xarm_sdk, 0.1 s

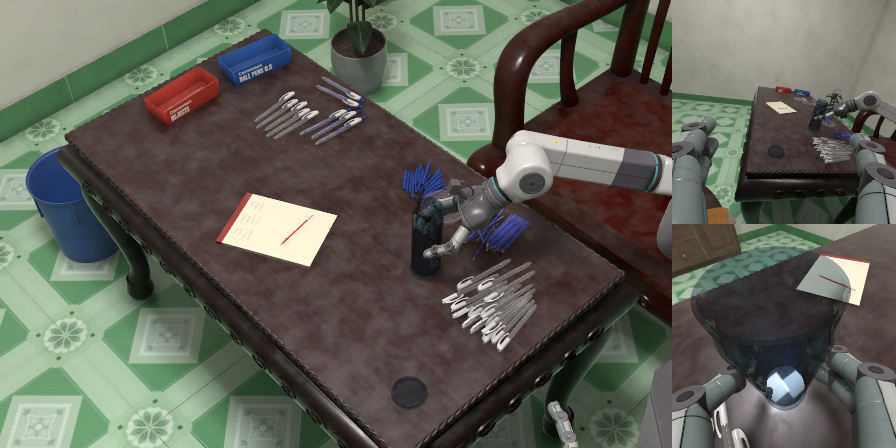R 598 -435 87, 78 12 -62, 15 -99 0, 50, tips 0 -36 145, 12 30 147, -12 32 146. L 495 97 256, 54 -83 -10, -82 -55 13, 126, tips 0 75 145, 12 -74 147, -12 -74 147. Camera 651 763 1412, 7 -68 -73, -100 -4 -6
right.set_servo_cartesian([597.9, -434.8, 86.6, -179.8, -51.9, 8.6])
right.set_gripper_position(338)
right.move_thumb(0.0, -36.0, 145.3)
right.move_index(11.5, 30.2, 146.6)
right.move_middle(-11.5, 32.3, 146.5)
left.set_servo_cartesian([495.4, 97.3, 256.2, 127.0, -80.6, -3.6])
left.set_gripper_position(850)
left.move_thumb(0.0, 75.2, 145.4)
left.move_index(11.5, -74.1, 146.5)
left.move_middle(-11.5, -74.1, 146.5)

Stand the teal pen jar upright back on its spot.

right.set_servo_cartesian([598.7, -435.1, 85.9, -179.6, -51.9, 8.4])
right.set_gripper_position(237)
right.move_thumb(0.0, -18.9, 141.5)
right.move_index(11.5, 18.0, 143.8)
right.move_middle(-11.5, 18.2, 143.5)
left.set_servo_cartesian([495.3, 97.4, 256.4, 126.9, -80.6, -3.5])
